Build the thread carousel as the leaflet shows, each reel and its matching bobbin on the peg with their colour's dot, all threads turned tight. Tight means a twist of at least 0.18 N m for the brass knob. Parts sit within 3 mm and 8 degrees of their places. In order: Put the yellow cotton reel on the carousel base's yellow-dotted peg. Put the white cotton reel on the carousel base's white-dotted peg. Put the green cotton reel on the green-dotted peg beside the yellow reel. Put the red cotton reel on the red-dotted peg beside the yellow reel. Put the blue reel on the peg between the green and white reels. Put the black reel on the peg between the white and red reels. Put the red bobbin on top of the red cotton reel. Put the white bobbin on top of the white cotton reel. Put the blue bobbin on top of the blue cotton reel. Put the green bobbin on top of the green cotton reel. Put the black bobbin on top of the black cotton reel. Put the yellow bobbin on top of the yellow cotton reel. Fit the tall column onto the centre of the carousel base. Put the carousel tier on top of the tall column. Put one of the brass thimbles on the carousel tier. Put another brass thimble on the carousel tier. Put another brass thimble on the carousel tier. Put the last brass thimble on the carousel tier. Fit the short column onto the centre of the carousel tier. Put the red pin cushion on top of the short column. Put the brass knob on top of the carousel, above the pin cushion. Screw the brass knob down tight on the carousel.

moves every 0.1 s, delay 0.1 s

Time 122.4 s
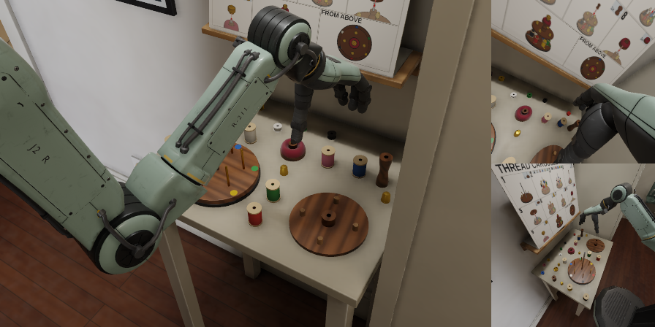C544 R525648430500600500573500568115t519487648i527625649m505626650r484626645e448628355

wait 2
Ri501500500m501500500r500488501
Ri502500500m502500500r500451492
Ri503500500m502500500r502430465
Rm502500500r503439437
Rr504471444
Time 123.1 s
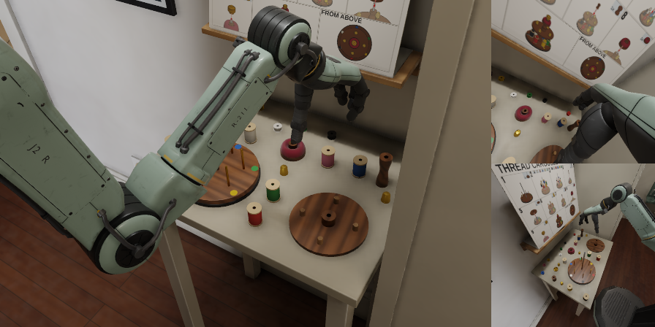C544 R525648430500600500573500568115t519487648i529625649m507626650r483578636e448628355

hold
Rr500500491
Ri500499500
R496499501t500504501i500494501m500496500
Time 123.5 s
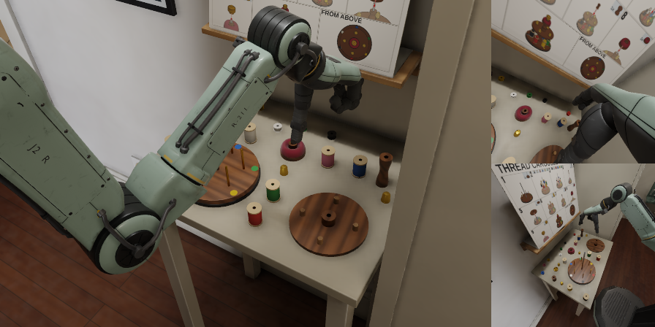C544 R525648430500600500573500568115t519487647i530625649m508626650r487549581e448628355

R491497502t500507501i500491501m500493500
R484496504t500510501i500489500m500490500
R478495505t500510500i500489500m500489500
R472493507t500510500i500490500m500489500
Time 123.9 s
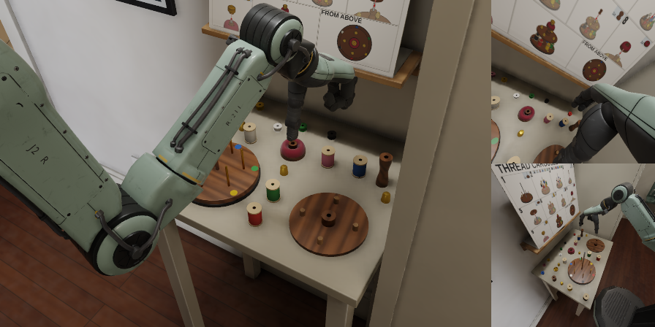C544 R521647431500600500573500568104t520494649i530615650m508619650r487548580e446628354

R468493508500501500500t500511500i501490500m500489500
R466494509500503500500t500511500i501489500m500489500
R465494510500504501500t500511500i500489500m500489500
R465496511500504501500t500511500i500489500m500489500
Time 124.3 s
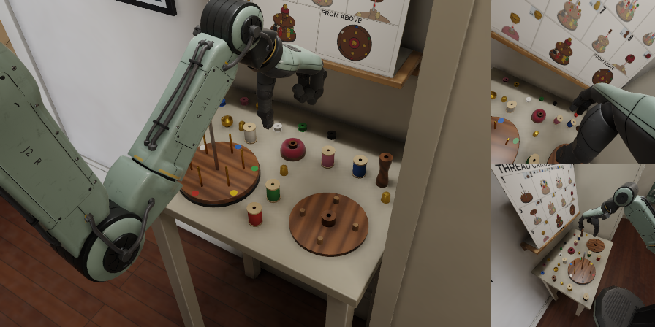C544 R507644435501600500575499566077t520507649i531602650m508605650r487548580e441629352

R465497512500505501500t500510500i500489500m500489500
R465500512500505501500t500510500i500495500m500489500
R466503513500504500500t500509500i500495500m500495500
R467506514500504500500t500502500i500497500m500495500
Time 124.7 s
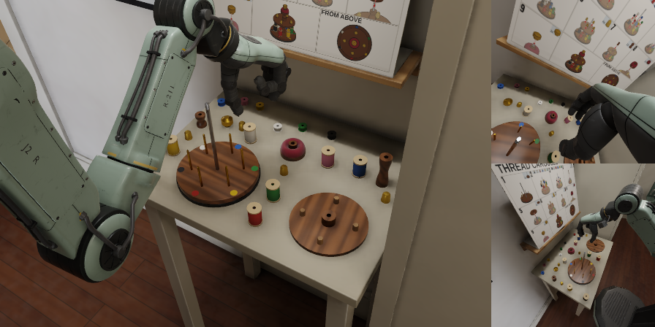C544 R492643440500600500580500560051t520520649i531589650m508591650r487548580e437629352

R468508516500504501500t500503500
R469511517500505501500i500498500r500500499
R470513516500505501500t500510498i499495499m500495499r500500497
R469514516500504501500t503501500i499500500m501500500r499500500
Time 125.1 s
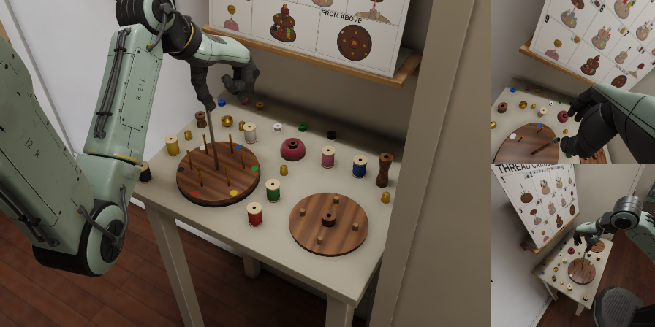C544 R478646447501600500584499554042t517525648i531586650m508586650r487548580e435629354

R468514519500504500500t508501501i500501500m500501500r500500501
R469515518500505500500
R470516516500505501500t500499500m500501500
R471517514500505501500
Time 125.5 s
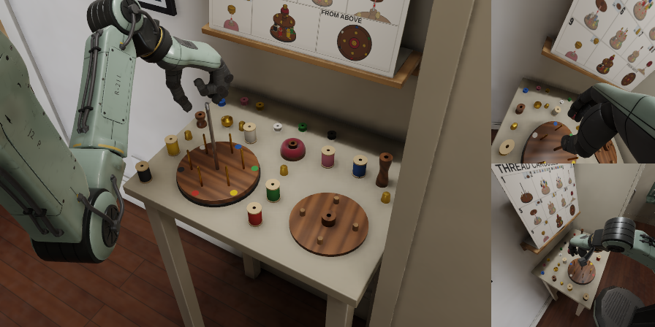C544 R464653455501600500588499548040t520526649i530586650m508586650r487548580e433629358

R472518512500505501500
R473521512500504501500
R475523512500504500500
R478526510500504500500
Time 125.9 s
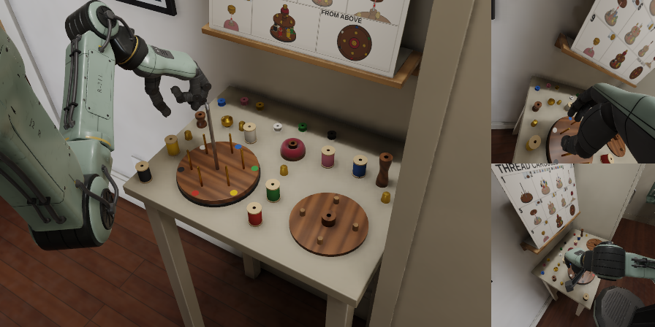C544 R452661461500600500591500541041t519526648i531586650m508586650r487548580e430628363

R481527508501504501500
R486526505501503501500
R491524502500502500500
R494519502
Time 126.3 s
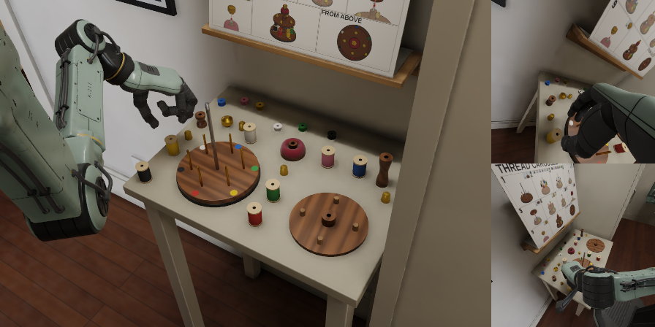C544 R443673465500600500593500535041t519526648i531586650m508586650r487548580e428627366

R497513501
R499508500
hold
R500500500
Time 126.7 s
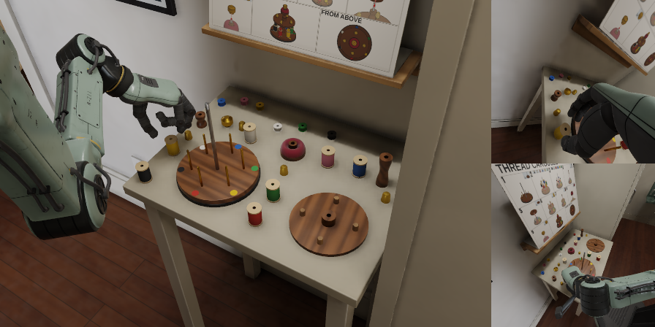C544 R442680466500600499594500535041t519526648i531586650m508586650r487548580e428627367

hold
hold
R500504500
R500510500
R501514500
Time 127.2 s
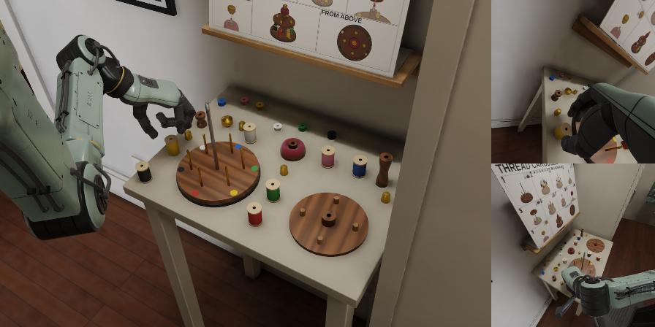C544 R442680466500600500594500535041t519526648i531586650m508586650r487548580e428627367

R501516500
R501514500
R500510500501500501500
R500507500t500503500i500496500m500496500
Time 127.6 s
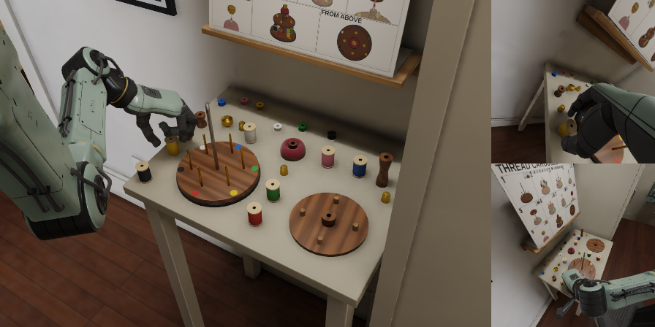C544 R442687466500600499594500535041t519526648i531586650m508586650r487548580e428627367

R501504500t500507500i500493500m500493500
R501502500t500510500i500490500m500490500
Rt500510500i500495500m500495500
Rt500503500i500495500m500495500
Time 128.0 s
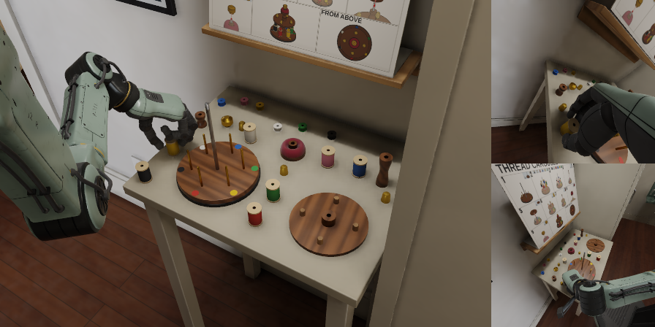C544 R442689466499600500594500535028t519532648i531579650m508580650r487548580e428627366

Rt500499500i500499500m500499500
Rt500503499i500497499m500497499r500500498
Rt501508498i499496499m500496498r500500496
Rt501509498
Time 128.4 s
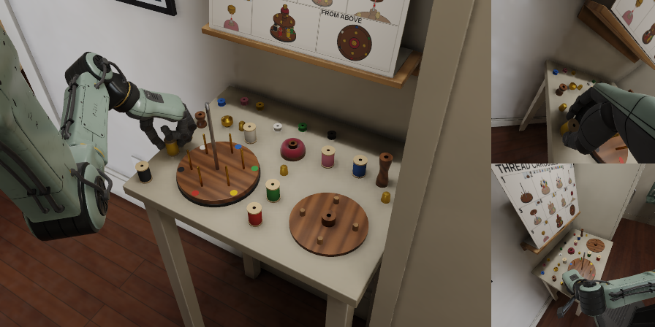C544 R442689466499600500594500535024t519534649i531576650m508577650r487549579e428627366

Rt501510498i499495499m500495499r500500496
Rt501506499i500497499m500496499r500500497
Rr500500497
Rr500500497
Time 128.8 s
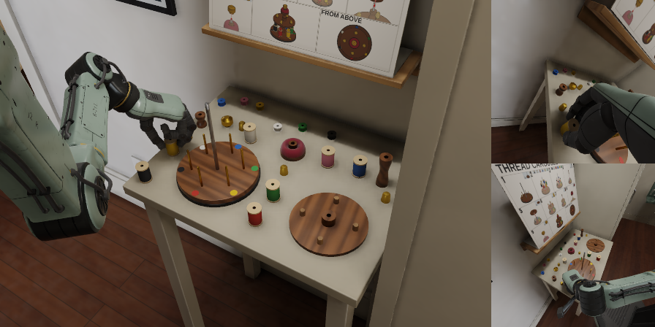C544 R442689466500600500594500535023t520534649i531575650m509577650r487549574e428627366

R500495499t500507498r500501497
R501487498
R504477494r500501497
R508470487
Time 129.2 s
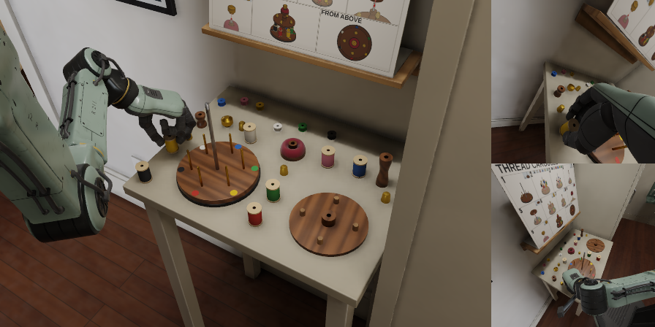C544 R442685466499600500594500535022t520535648i531575650m509577650r487549571e428627366

R510469478
R510471471t500508498i499496499m499495498r499501498
R509479463t501509498
R508488457t501510498r500502499
